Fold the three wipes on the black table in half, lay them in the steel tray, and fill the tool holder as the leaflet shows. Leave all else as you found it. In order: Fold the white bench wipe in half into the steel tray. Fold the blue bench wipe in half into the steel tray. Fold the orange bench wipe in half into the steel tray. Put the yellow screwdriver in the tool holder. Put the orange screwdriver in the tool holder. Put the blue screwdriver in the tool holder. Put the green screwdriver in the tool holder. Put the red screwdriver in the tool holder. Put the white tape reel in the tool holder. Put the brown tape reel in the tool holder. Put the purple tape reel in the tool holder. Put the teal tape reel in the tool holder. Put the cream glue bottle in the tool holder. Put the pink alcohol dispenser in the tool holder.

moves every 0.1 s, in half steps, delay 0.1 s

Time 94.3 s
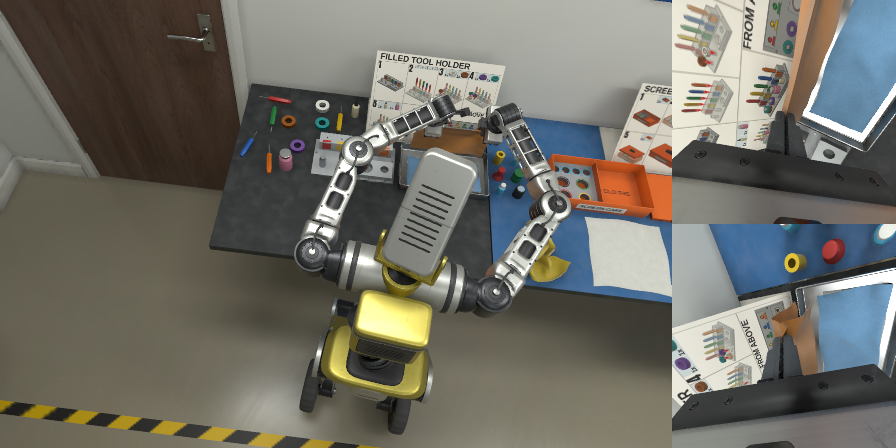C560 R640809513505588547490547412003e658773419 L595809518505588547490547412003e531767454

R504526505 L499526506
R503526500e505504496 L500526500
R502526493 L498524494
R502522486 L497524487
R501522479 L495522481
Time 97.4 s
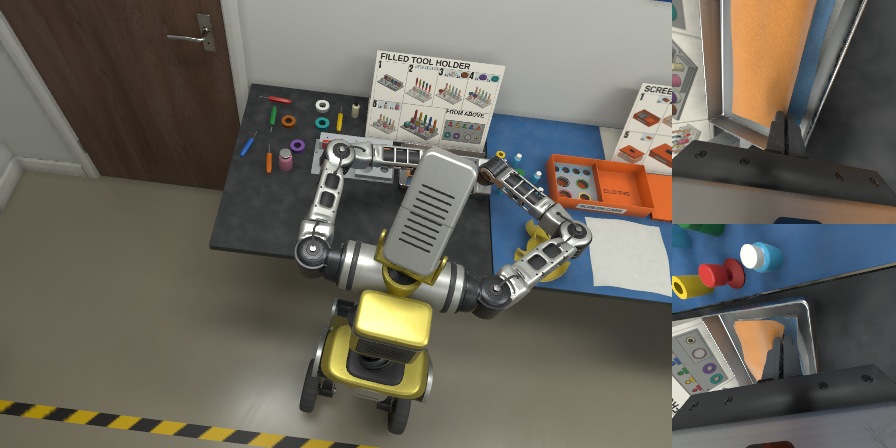C560 R637841484504593538489538408003e674784403 L592841489504593537489538408003e519777459

hold
hold
hold
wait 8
L502500499
hold
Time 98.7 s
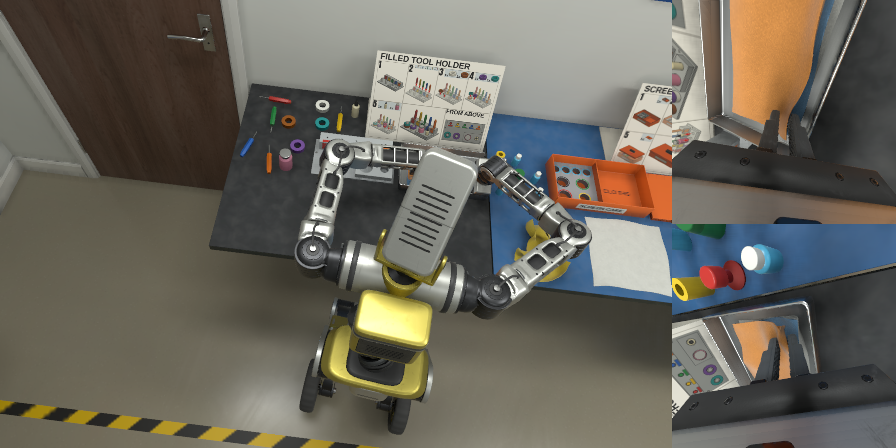C560 R637841484505593537489538408014e674784403 L592841489504593537489538408015e519777459

hold
hold
L500498500
R499496498 L500496500
R499490498 L500492500
R499486496 L500486497
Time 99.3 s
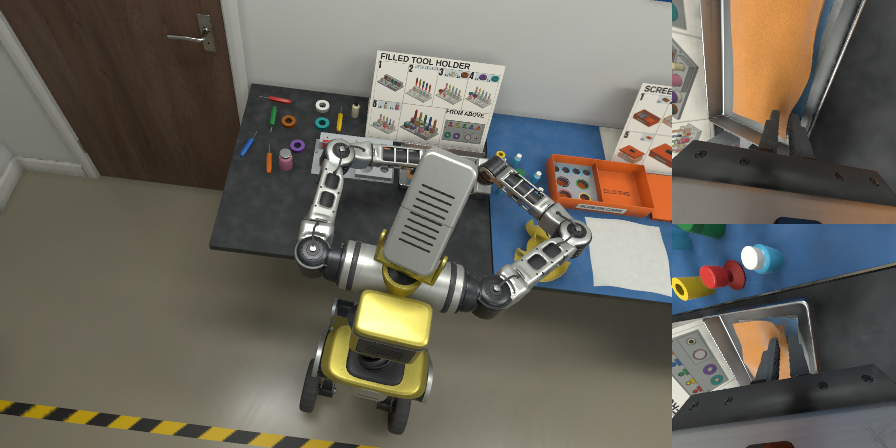C560 R637840484505593537489538408014e674783403 L592840489504593537489538408015e519777459

R499482496500498500500 L499482496
R498478494 L499478496
R497474493 L501474494
R498472491498500501500 L499470493
R498466488 L498466488497500500500
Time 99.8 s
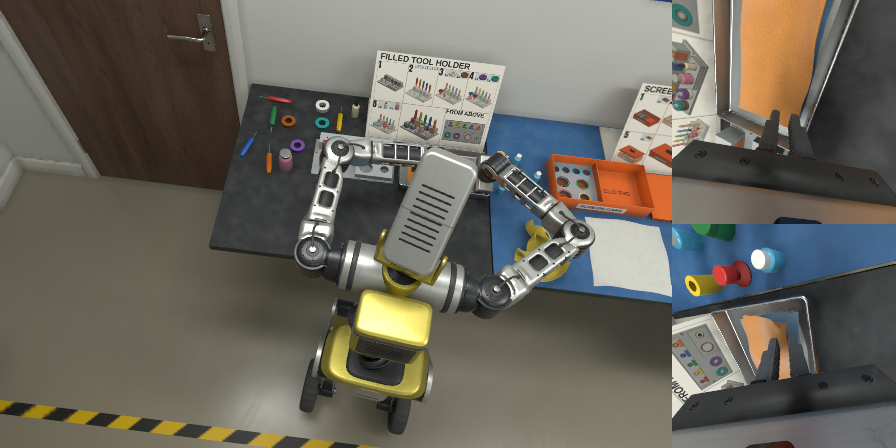C560 R637834482505593537490537408014e674781402 L592834488504593537489538408015e518773459

R497460484496500501500 L499460486496500501500
R496454483493500501500 L499454480494500502500
R497454480493500501500 L498454478493500501500
R496458483496500501500 L498458481494500499500
R497466484496500501500 L499466486496500501500
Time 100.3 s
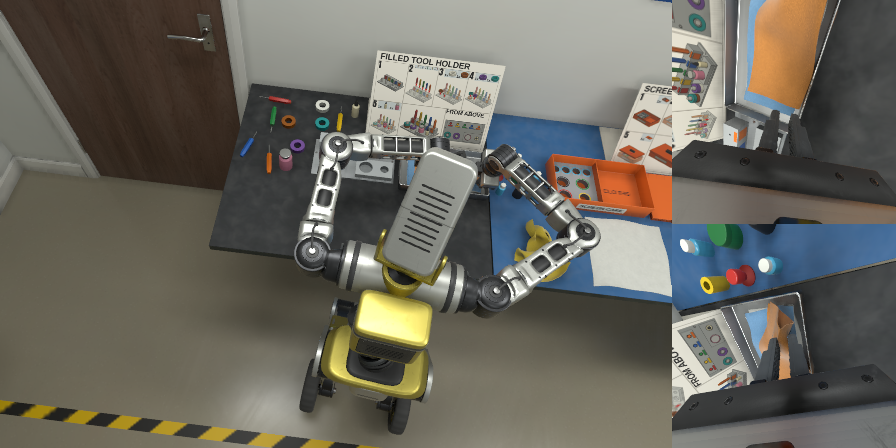C560 R636822477504594533489533406014e675776400 L591822483504594533489533406015e517767458

R498476488 L500476490
R499486493497500500500 L499486493497500500500
R500494497
hold
hold
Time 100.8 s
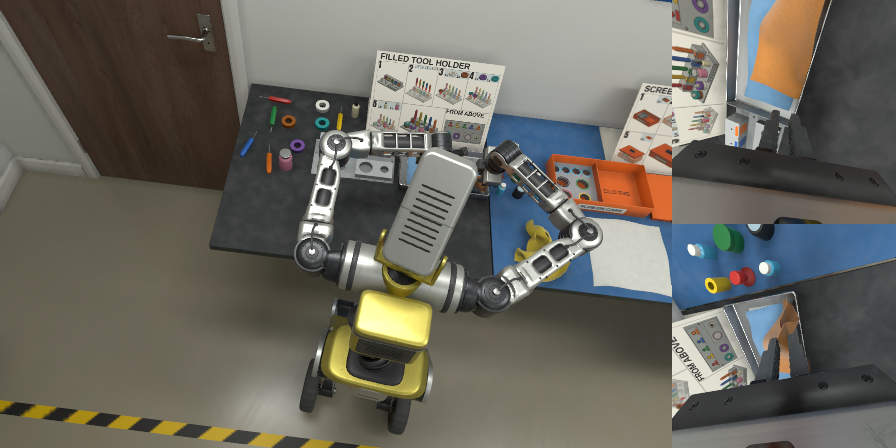C560 R636818475504595531489531406014e675775400 L591818481504595531489531406015e517766458

hold
R498500501500500500487 L500500500500498500526
L499500498
R500498503 L496500498503500497500
R500496503 L492500496503500495500e483492501
R498494504e497490503 L491500495505500493500
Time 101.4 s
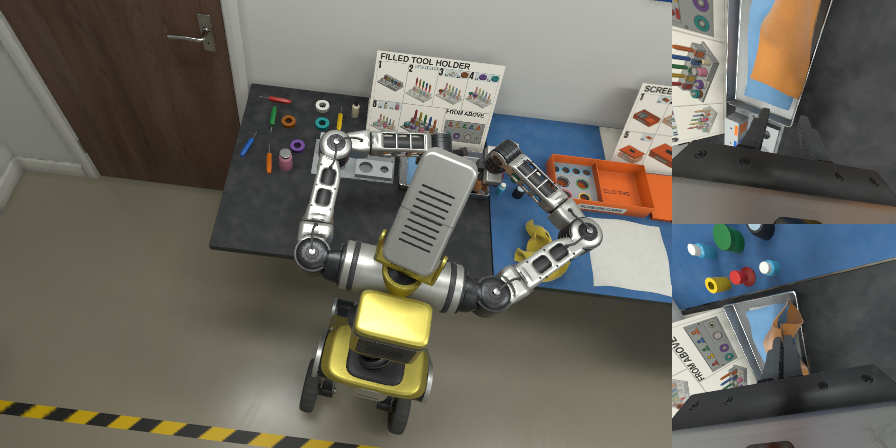C560 R636818476504595531489531406003e675775401 L590818481505595532490532406041e515765458

R497492505 L492500493505500491500
R497490505 L492502493505498491500
R496490508 L491502492506498488500
R495486509 L492504491509496482500
R493480511 L495506491511496478500
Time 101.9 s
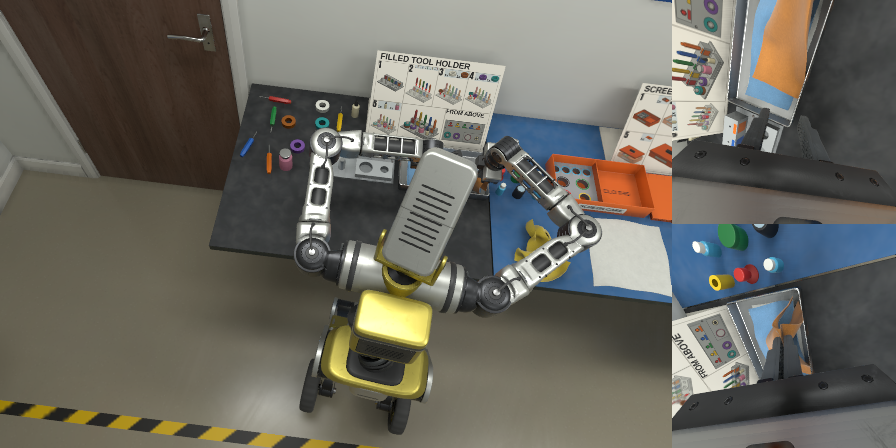C560 R635816478504595531489531406003e673773402 L588818479514592538495539408041e507765459

R493476513 L497508490512494477500
R491476515 L497508490513492474500
R491474515 L498508488514492473500
R490474513 L498506488514492473500
R490474513 L497508490513492472500
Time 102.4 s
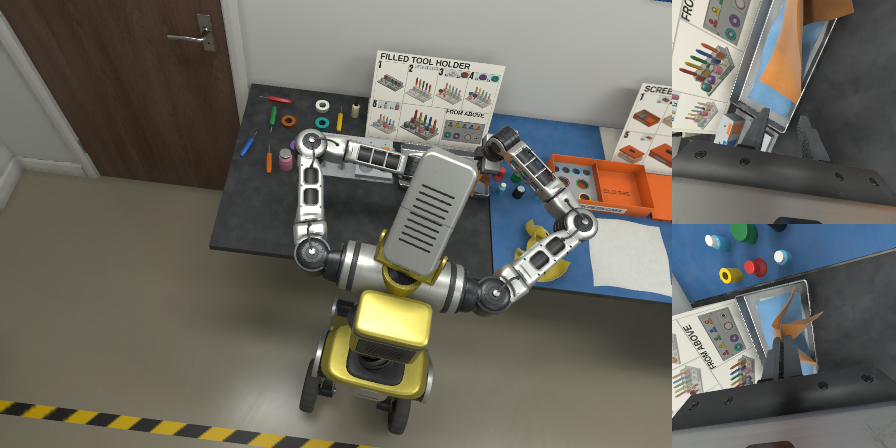C560 R632809481504595531489531406003e670770406 L587820476532580550512549414041e498769459

R491474515 L497508490515492470500
R490474516 L497506490516492472500
R491474515 L497506490514492473500
R491476515 L496506488514492473500
R491476515 L496504488514492473500
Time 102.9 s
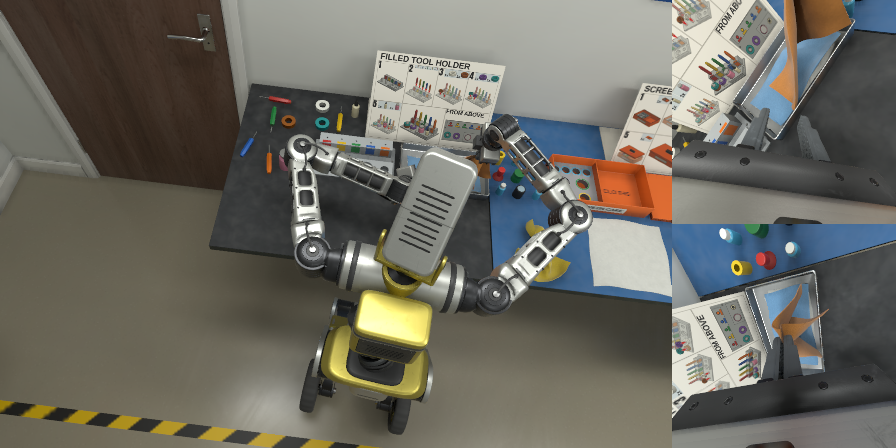C560 R630802485504595531489531406003e666767410 L586822473547562563532555423041e493778460

R492478512 L497504490511494476500
R495482509 L498504491508496481500
R495490507 L499502496507496487500e501514502
R498494504 L499500498505498493500
hold
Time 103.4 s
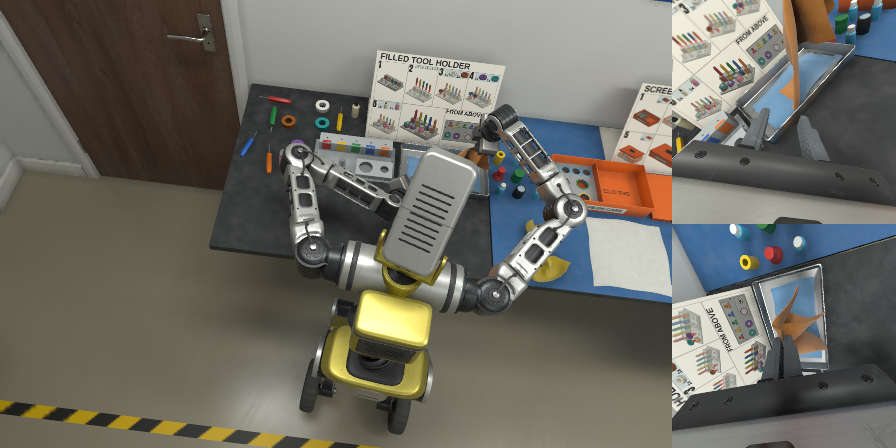C560 R628797488504595531489531406003e663765412 L586823470553546571546554430041e491784460

R500498500
hold
hold
hold
hold
L503502500499500498496
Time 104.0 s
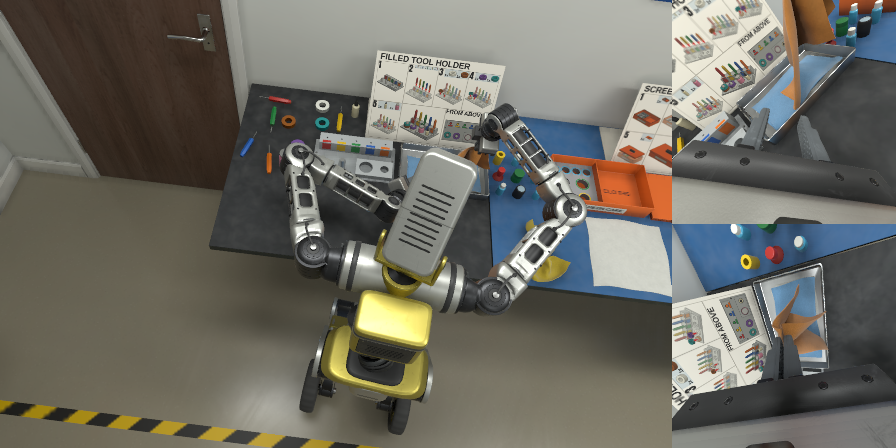C560 R628797488504595531489531406003e663765412 L585823470553546571546554430041e491784460

L510502502
L518502503499502498500
L525502506499502498500
L533504509497502497500
L537506511497504497500
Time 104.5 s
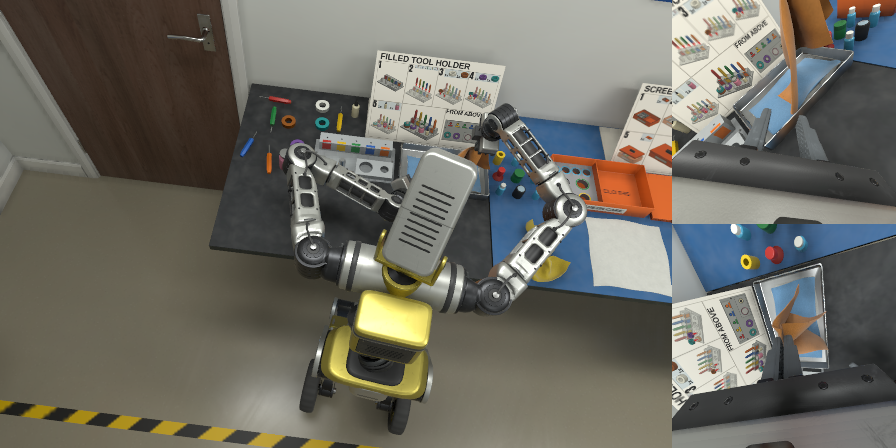C560 R628797488504595531489531406003e663765412 L590823472555546570546553429037e495785461

L536506512497504497500
L533508515497502497500
L528510516
L522512518499502498500
L519512518
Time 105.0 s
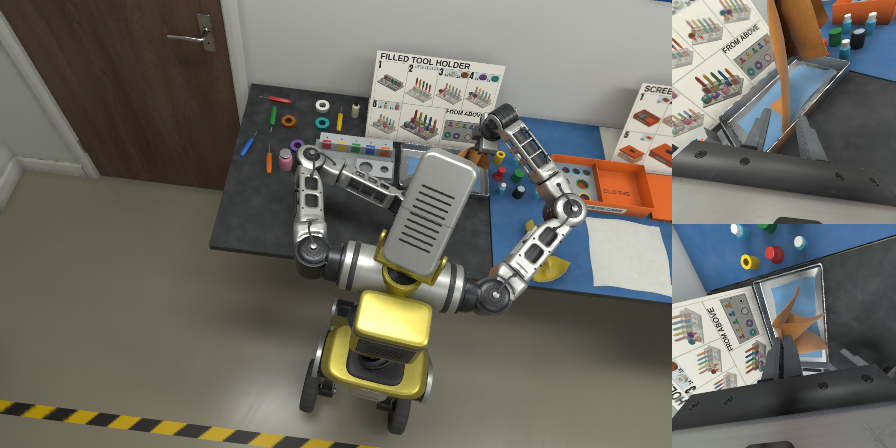C560 R628797488504595531489531406003e663765412 L599826476557546568546550427037e500788461

L517512517
L514512517
L511510514e510500500
L508506509
L505502503
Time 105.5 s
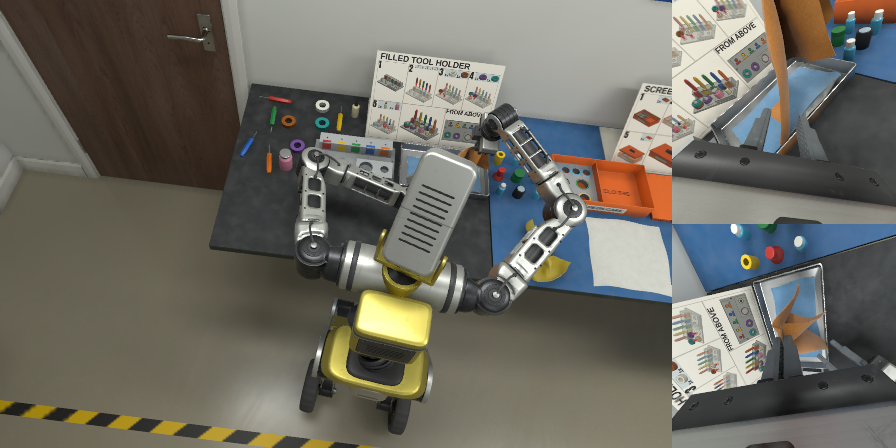C560 R628797488504595531489531406003e663764412 L603829480558546567546550426037e503789461

L501502502
hold
hold
hold
L500500500500500500491
hold
